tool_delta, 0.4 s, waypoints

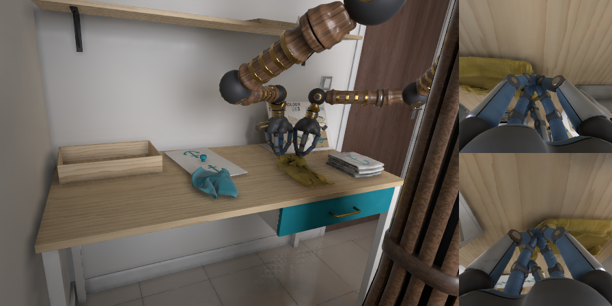R 386 436 1367, -15 98 -8, -34 -13 -93, 1, tips 0 -7 179, 11 0 178, -1 14 179, -8 3 181. L 272 426 1335, 16 98 8, -93 12 36, 1, tips 0 10 180, 10 1 179, -1 -11 179, -13 -3 181. Base. Camera 498, 2 32 95, 100 -7 0

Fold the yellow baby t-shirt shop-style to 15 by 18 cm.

R505508494501499500499t500529480i462500471m501462471r542498465 L508492495500500500499t500484491i482500489m500519488r524504485 B500500500
